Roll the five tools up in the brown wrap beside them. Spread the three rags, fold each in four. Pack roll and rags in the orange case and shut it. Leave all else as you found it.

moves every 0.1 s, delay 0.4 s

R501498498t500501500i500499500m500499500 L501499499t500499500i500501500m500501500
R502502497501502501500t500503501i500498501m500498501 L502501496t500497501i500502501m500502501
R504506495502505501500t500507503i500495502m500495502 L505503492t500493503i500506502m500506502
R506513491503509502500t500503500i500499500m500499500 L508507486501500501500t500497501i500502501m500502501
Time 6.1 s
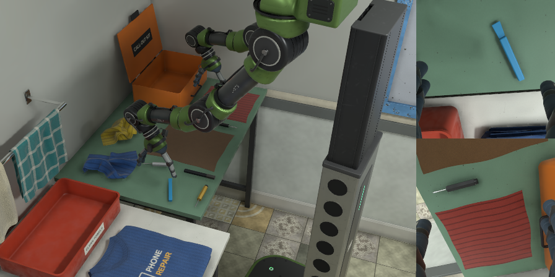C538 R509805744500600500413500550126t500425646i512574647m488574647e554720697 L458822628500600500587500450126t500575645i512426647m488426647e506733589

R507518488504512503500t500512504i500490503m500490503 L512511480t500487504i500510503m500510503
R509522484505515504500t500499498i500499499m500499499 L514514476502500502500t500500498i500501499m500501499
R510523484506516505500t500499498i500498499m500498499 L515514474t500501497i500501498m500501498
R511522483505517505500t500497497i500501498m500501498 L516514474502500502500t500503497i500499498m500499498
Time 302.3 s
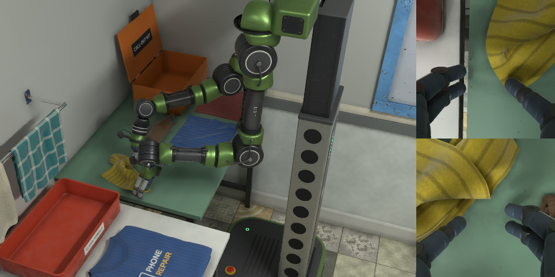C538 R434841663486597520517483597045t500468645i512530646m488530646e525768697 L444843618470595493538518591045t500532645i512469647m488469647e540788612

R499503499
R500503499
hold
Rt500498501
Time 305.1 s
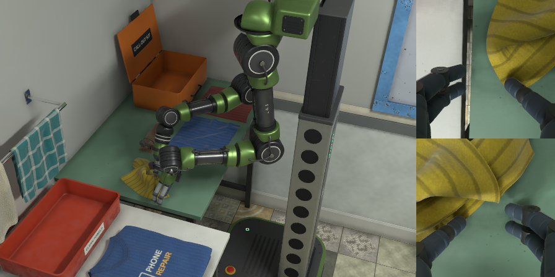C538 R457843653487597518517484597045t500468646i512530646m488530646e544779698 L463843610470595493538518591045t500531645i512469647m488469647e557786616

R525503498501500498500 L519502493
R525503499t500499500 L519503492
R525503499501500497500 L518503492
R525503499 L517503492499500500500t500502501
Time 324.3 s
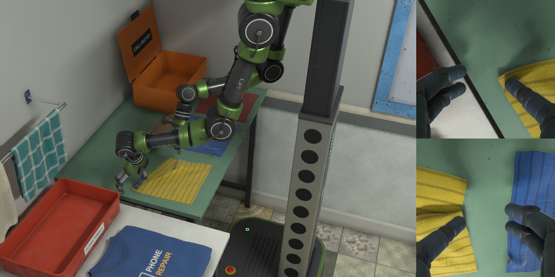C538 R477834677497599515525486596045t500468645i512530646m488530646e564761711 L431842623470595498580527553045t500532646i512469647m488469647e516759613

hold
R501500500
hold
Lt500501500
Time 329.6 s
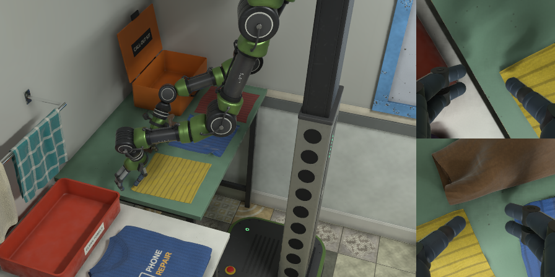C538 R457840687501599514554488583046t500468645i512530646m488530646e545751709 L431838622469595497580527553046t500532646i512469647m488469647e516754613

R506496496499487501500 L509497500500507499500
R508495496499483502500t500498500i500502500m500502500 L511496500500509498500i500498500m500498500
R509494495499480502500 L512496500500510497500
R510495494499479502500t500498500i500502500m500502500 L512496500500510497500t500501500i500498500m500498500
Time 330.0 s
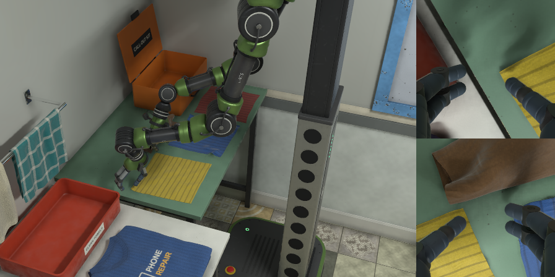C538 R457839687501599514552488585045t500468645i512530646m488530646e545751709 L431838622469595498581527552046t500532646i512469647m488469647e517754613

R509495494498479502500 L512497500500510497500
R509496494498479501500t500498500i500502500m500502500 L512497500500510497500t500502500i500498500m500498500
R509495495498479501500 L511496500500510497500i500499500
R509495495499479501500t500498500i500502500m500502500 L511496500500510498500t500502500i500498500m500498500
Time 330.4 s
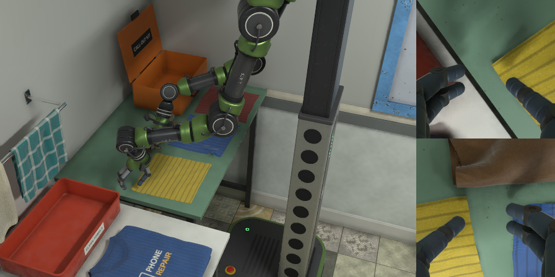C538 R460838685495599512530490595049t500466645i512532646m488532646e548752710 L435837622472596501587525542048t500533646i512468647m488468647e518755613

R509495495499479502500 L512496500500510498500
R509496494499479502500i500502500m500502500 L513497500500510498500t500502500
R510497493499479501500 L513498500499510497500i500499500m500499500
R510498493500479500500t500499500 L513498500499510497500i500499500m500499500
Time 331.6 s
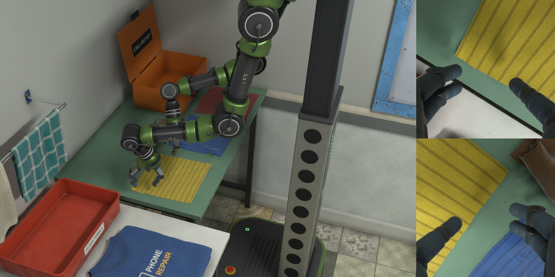C538 R468836677488599504455491589056t500463645i512536646m488536646e547752709 L448836622483598508598517506055t500537646i512464647m488464646e524756613

R510501493502480498500 L515502500497510498500
R511502493503480498500t500499500i500501500 L514502500498510498500t500501499i500499500m500499500
R510502492502479498500 L514502500498510499500i500499500m500499500
R510502492502479499500 L515502499498511499500t500501500i500499500m500499500
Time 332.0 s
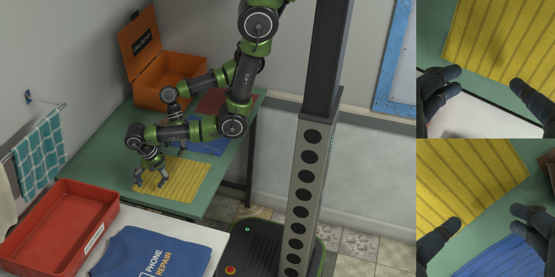C538 R471837675488599504436490576057t500462645i512536646m488536646e546751707 L452836622485599507599516495056t500537646i512464647m488464646e526757613

R511501493502479499500 L515502499498511499500
R511501493502480499500t500499500i500501500m500501500 L514502500498510499500
R509501494502483499500 L512501501498508499500
R507501495502487499500 L510501500498506499500
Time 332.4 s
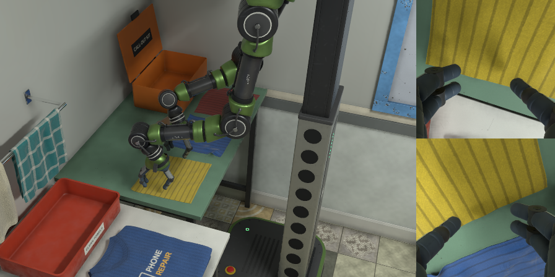C538 R475838672490599504419489557058t500462645i512537646m488537646e544750705 L457837621488599506598513482058t500538645i512463646m488463646e529757614

R504500498501492499500 L506500500499504499500
R503500499
hold
hold
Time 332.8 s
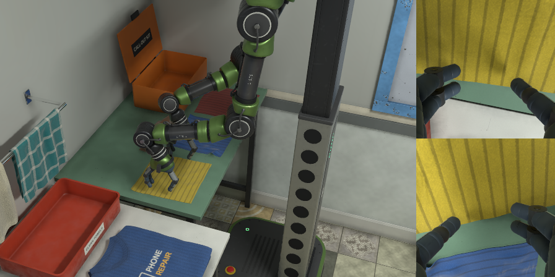C538 R478838669490599504407489535059t500461645i512537646m488537646e543749702 L462838621490599505595511470059t500539646i512463646m488463646e533757614

hold
hold
L501499501
R501499501
L501499502
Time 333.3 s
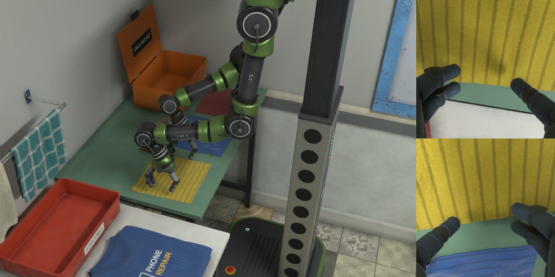C538 R479839669491599504406490532059t500461645i512537646m488537646e542749701 L462838621491599505594510468059t500539646i512463646m488463646e533757614

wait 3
R502501501 L501501500
R501503501500500499500 L501503500499500499500
R501506500499500497500 L500506500499500498500
R500507499498500496500 L500507501498500496500
R500508499498500496500 L500508500498500496500
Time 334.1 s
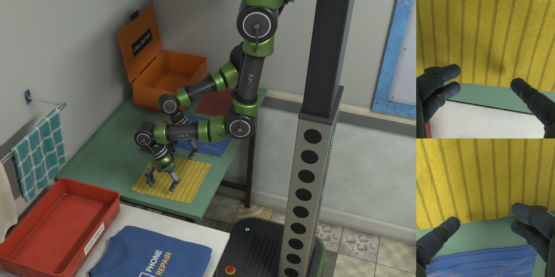C538 R479838669491599504406490532059t500461645i512537646m488537646e542749701 L462838621491599505594510468059t500539646i512463646m488463646e533757614

R500508500499500497500 L500508500499500496500
R501508500499500497500 L500508500499500497500
R502507500 L501507501
R501506500 L501506501499500499500
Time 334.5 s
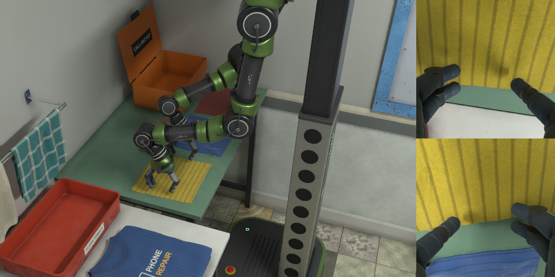C538 R479840669493600503405493532059t500461645i512537646m488537646e539747701 L462840621493600503594508468059t500539646i512463646m488463646e531757614

R501505501500500499500 L501505501
R501504501 L501504500500500499500
R501504501 L501504500
Rt500500501
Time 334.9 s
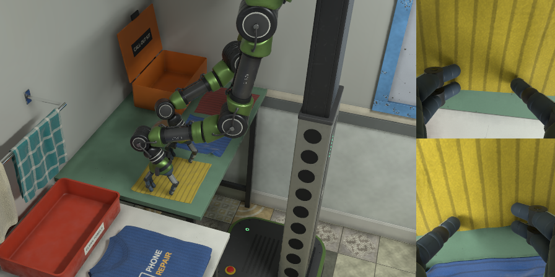C538 R479844669497600502405497532059t500461645i512537646m488537646e534744699 L462843621497600502595503468059t500539646i512463646m488463646e527757615

R501503501500500500500 Lt500501500
hold
Rm500501501
hold
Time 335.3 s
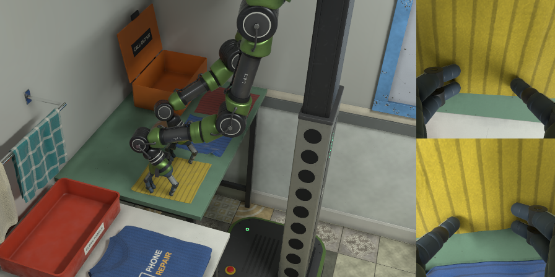C538 R479845669499600501405498532059t500461645i512538646m488537646e531742698 L462845621499600501595502468058t500538645i512463646m488463646e525756615

Rt500504500i500497500m500497500 Lt500497500i500503500m500503500
Rt500510499i500493500m500493500 Lt500490499i500507499m500507500
Rt500521496i500485498m500485498 Lt500480496i500515498m500515498
Rt500528492i500479495m500478495 Lt500472492i500521495m500522495
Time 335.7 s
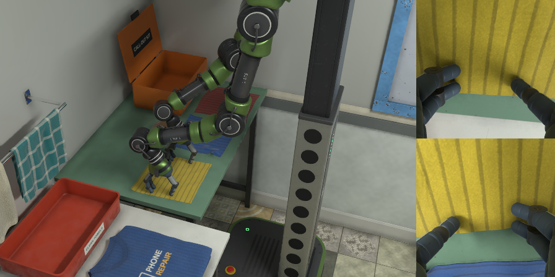C538 R478845669500600501405499532060t500461645i512537646m488537647e530741698 L462845621499600501595502468059t500539645i512463646m488463646e525756615

R502503501t500520494i500483496m500483496 Lt500481495i500516497m500517497
Rt500507499i500491499m500491499 Lt500493499i500508499m500509499
Rt500498503i500498502m500498502 Lt500502504i500502502m500502502
Rt500495504m500501502 Lt500504504i500499502
Rt500496503i500501502m500502502 Lt500504503m500499502
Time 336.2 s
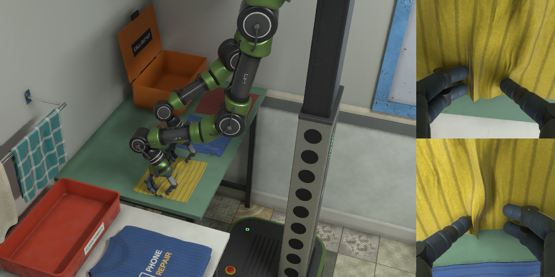C538 R478845669499600501405499532027t500480642i512524644m488524644e530742698 L461845621498600501595502468027t500520642i512477644m488476644e525756615

Rt500494503i500504502m500504502 Lt500506502i500496501m500496501
Rt500489503i500509502m500510502 Lt500512503i500491502m500491502
Rt500485503i500513502m500513502 Lt500515503i500488502m500487502
Rt500485503i500513502m500513502 Lt500515502i500490501m500488501
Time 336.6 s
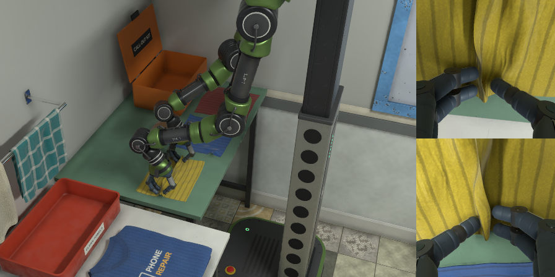C538 R478845669499600501405498532014t500485642i512516644m488516644e530742698 L461845621498600502595502468013t500514642i512484644m488484644e525756615

Rt500486502i500511501m500510501 Lt500513502i500492500m500490501
Rt500488502i500508501m500508501 Lt500512502i500496500m500493501
Rt500489502i500506501 Lt500510502i500499500m500495501
Rt500498502i500498501m500498501 Lt500502501i500504500m500502500
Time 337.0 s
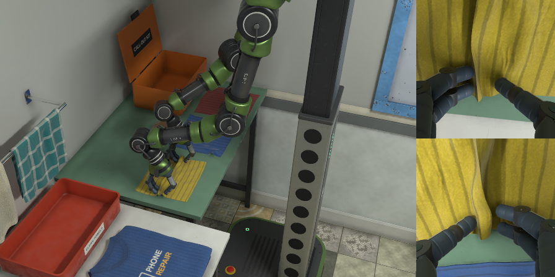C538 R478845669499600501405498532026t500479644i512522645m488523645e530742698 L461845621498600502595502468027t500521644i512476646m488477646e525756615

Rt500503500i500496500m500496500 Lt500498501m500505500
Ri500495500m500495500 Lt500497501
Rt500505499i500496499m500496499 Lt500497500i500503500
Rt500515496i500489497m500489497 Lt500486496i500511497m500511497
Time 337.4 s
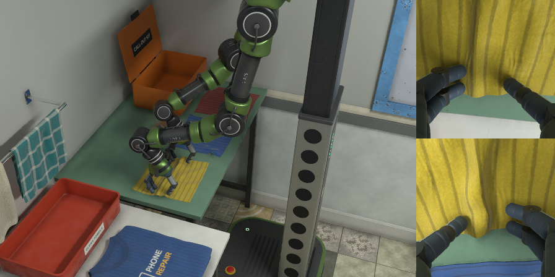C538 R478845669499600501405499532046t500469645i512532647m488532647e530741698 L461845621499600501595502468045t500531645i512470646m488468647e525756615

Rt500524492i500482495m500482495 Lt500478492i500517495m500517495
Rt500523492i500481495m500482495 Lt500478492i500517495m500518495
Rt500517494i500485496m500485496 Lt500484494i500514496m500514496
Rt500506499i500492499m500492499 Lt500495500i500507499m500506499
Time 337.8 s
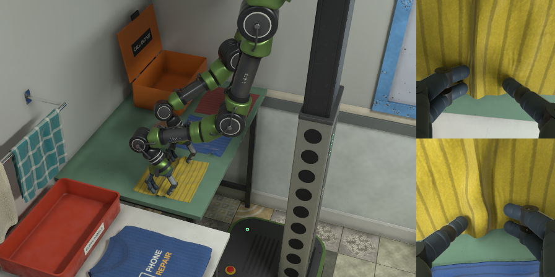C538 R478845669499600501405499532040t500471645i512529647m488528646e530742698 L462845621499600501595501468038t500528645i512474646m488472647e525756615

Rt500499503i500498501m500499501 Lt500501503i500502501m500501501
Rt500496504i500500502m500501502 Lt500503504i500500502m500499502
Rt500495504i500502502m500502502 Lt500504504i500499502m500498502
Rt500495503m500503502 Lt500504502
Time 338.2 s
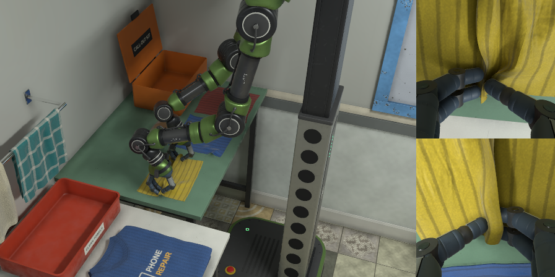C538 R478846669499600501405499532000t500495637i512510642m488510641e530742698 L461846621499600502595502468001t500507638i512490642m488489642e525756615

Rt500494502i500504502m500505502 Lt500506502i500496501m500497502
Rt500491503i500507503m500507503 Lt500509503i500494502m500495502
Rt500491503i500507503m500507503 Li500493502m500494502
Rt500491503i500508503m500507503 Lt500508503i500494501m500494502
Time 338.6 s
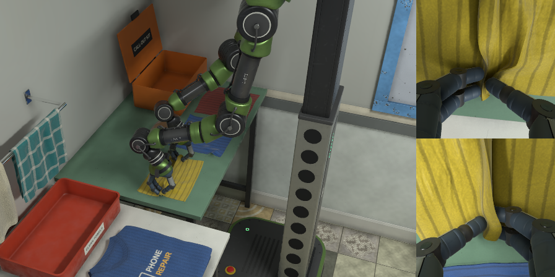C538 R479845669499600501405498532001t500492642i512510643m488510643e530742698 L462845621498600502595502468003t500509642i512490644m488488644e525756615

Rt500492502i500507502m500507502 Lt500508503i500495501m500495502
Rt500500501i500500501m500500501 Lt500501501i500502500m500500501
Rt500511496i500492497m500492497 Lt500490496i500511496m500509497
Rt500520491i500484494m500484494 Lt500481491i500519493m500516494
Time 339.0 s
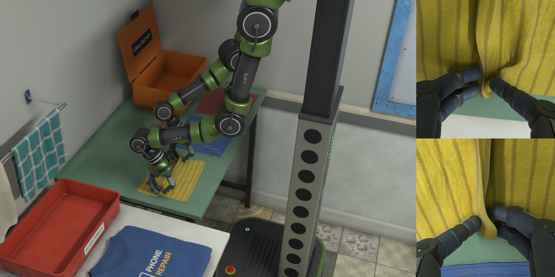C538 R478845669499600501405498532010t500486644i512513645m488513645e530742698 L461845621498600502595502468011t500514644i512485646m488485645e525756615

Rt500521489i500483493m500483493 Lt500479489i500518492m500518492
Rt500512494i500489496m500490496 Lt500487494i500511496m500511496
Rt500507498i500494499m500495499 Lt500490496i500509497m500508497
Rt500512495i500490497m500491497 Lt500486493i500512495m500512495
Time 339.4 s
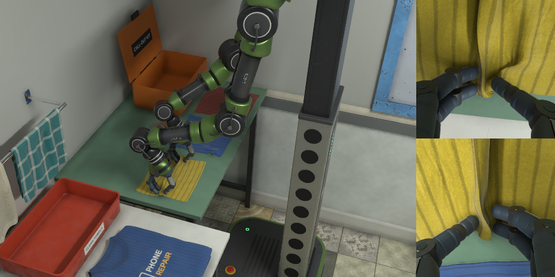C538 R478845669499600501405498532005t500489643i512511644m488511644e530742698 L462845621498600502595502468005t500510642i512489644m488488645e525756615

Rt500513494i500489496m500490496 Lt500484492i500514494m500513494
Rt500512494m500490496 Lt500485492
Rt500515492i500487495m500488495 Lt500484492
Ri500486494m500487494 Lm500513494
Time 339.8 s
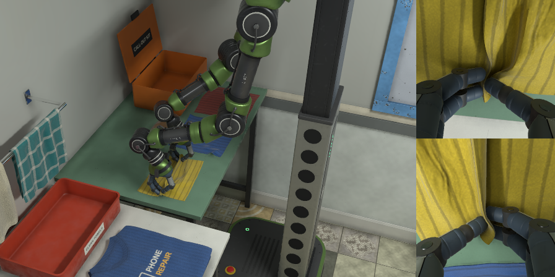C538 R478845669499600501405498532000t500494641i512507643m488506643e530742698 L462845621498600502595502468000t500507641i512492644m488491644e525756615

Rt500516491
Lm500514494
Li500515494
hold
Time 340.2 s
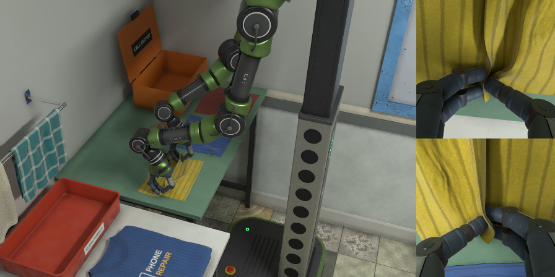C538 R478845669499600501405498532000t500495641i512507644m488506644e530742698 L462845621498600502595502468000t500507641i512492644m488491644e525756615

hold
R501497501500500501500 L501497501500500501500t500483491
R501492501501500503500 L501492501501500503500
R500485501502500506500i500486494 L500485501501500505500m500514494
R501480502502500507500 L500480500502500507500i500515493
R500477502502500508500 L499477501503500508500m500514494
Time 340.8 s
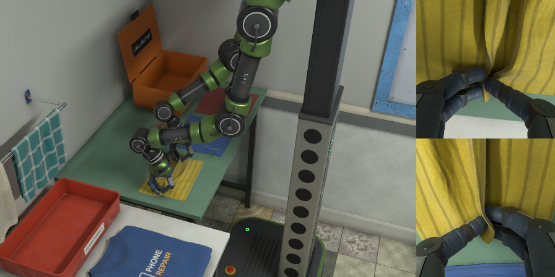C538 R478845669499600501405498532000t500495641i512507644m488506643e530742698 L462845621498600502595502468000t500507642i512492644m488491644e525756615

R500476502503500508500 L499477501503500508500
R498477502503500508500 L496477501503500508500
R496478503503500508500 L494478502502500508500
R493479504503500508500 L493478502502500508500
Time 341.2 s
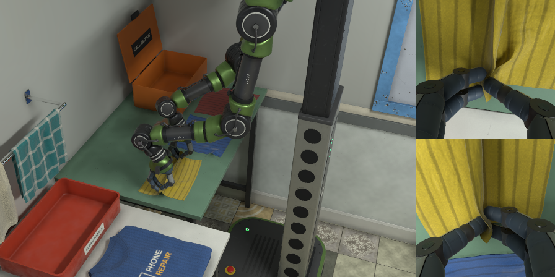C538 R478840669492600503406492532000t500495641i512506644m488506643e538747700 L461840621492600504594508468000t500506641i512492644m488492644e530757614

R492479504503500508500 L492479503503500508500
R492480504503500508500 L491479504503500508500
R491480504502500508500 L491480504503500508500
R490481505502500507500 L489481504502500508500
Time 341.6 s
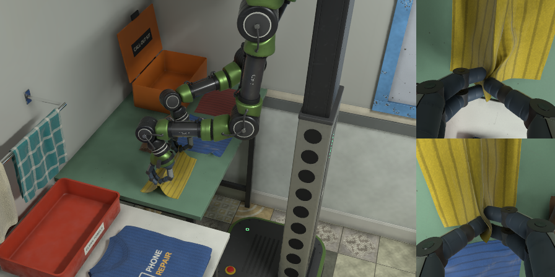C538 R476832670483598507407481531000t500495641i512506644m488506643e546751703 L459832622483598507593519468000t500506641i512492644m488492644e536758613

R488483505502500507500 L488482505502500507500
R486485506503500506500 L486485506502500506500
R484487507502500506500 L484487506502500506500
R482489507502500505500 L483489507502500505500
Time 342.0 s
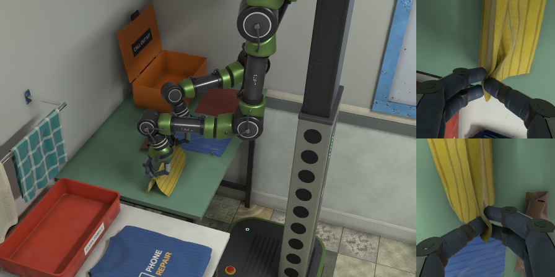C538 R472824671472596510409470530000t500495641i512506644m488505643e551752704 L455824623472595511590530469000t500506641i512493644m488492644e540758613

R482490507502500505500 L482490507502500505500
R485492507 L485492506
R489494505501500503500 L489494505501500503500
R494496503 L494496503
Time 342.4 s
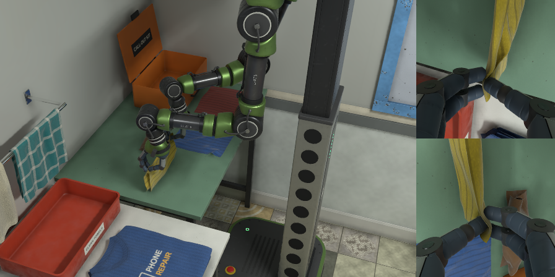C538 R467820673466593513411464529000t500495641i512506644m488505643e550752704 L450820625466593513588536470000t500506641i512493644m488492644e539758613

R498498502
hold
hold
hold
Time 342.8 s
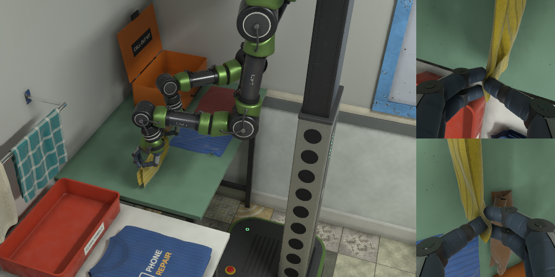C538 R461817675463592514413460529000t500495641i512506644m488505643e548751704 L444817627463592515587540471000t500506641i512493644m488492644e536758613

hold
hold
hold
hold
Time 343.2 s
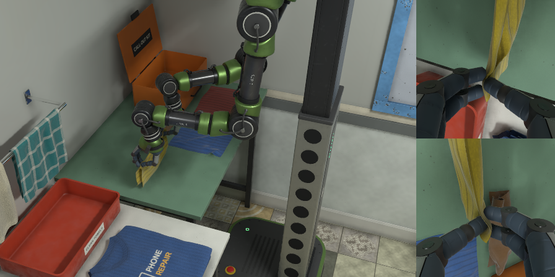C538 R461817676462591514413460529000t500495641i512506644m488505643e547751704 L444817628462591515587541471000t500506641i512493644m488492644e536758613

hold
hold
hold
hold
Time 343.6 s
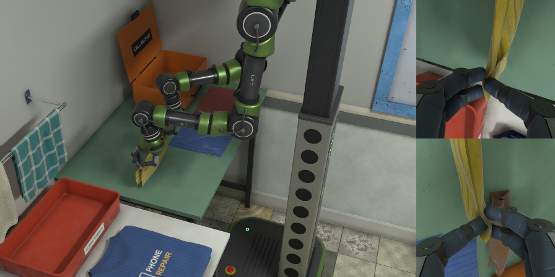C538 R461817676462591514413460529000t500495641i512506644m488505643e547751704 L444817628462591515587541471000t500506641i512493644m488492644e536758613

R504501500500501501500 L503501499500500501500
R507503498 L507503498500500502500
R512506497500501503500 L512506496500501503500
R515508496501501504500 L515508495501501503500
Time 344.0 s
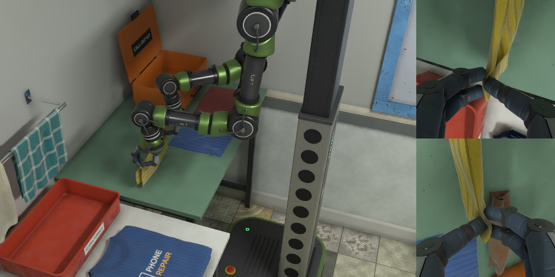C538 R461817676462591514413460529000t500495641i512506644m488505643e547751704 L444817628462591515587541471000t500506641i512493644m488492644e536758613

R517509495501501504500 L517509495501501504500
R518510495501500504500 L517509495501501504500
R517509495501500504500 L517510495501501505500
R518510495501500504500 L517510494501500505500
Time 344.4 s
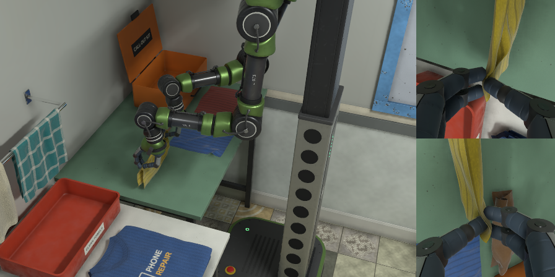C538 R463819675461591515414458530000t500495641i512506644m488505643e549752704 L446819627460590515586543470000t500506641i512493644m488492644e538758613

R518510495501500505500 L517510494501500505500
R517510495501500505500 L517509495501500505500
R517510495501500505500 L517510495502500504500
R517510495502500505500 L517511495502500504500
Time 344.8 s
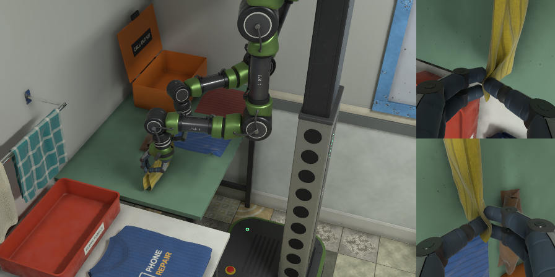C538 R469822673456588517417453529000t500495641i512506644m488505643e556754705 L452822625456588517583547470000t500506641i512493644m488492644e546758612

R517511495502500505500 L516511495502500505500
R516512495502500505500 L516512495501500505500
R516513495501500505500 L515512495501500505500
R516512496501500505500 L515512495501500505500
